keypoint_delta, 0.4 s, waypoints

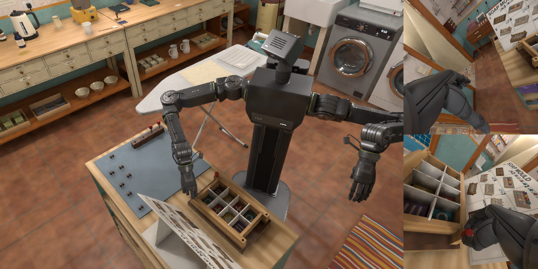R -60 1012 678, 1 100 -3, 25 -3 -97, 13, tips 13 26 104, 20 51 105, 5 53 105, -8 34 51, -17 33 46. L 519 819 566, 0 100 0, 38 0 93, 81, tips 13 10 103, 18 -89 104, 3 -90 105, -11 -90 102, -24 -88 86. Base. Camera 1936, -1 70 72, 100 2 0

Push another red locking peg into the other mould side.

R500501500503500487497501512t501509497i499495499m500495498r500501496l499501497 L500500500500500500500500500 B500500499
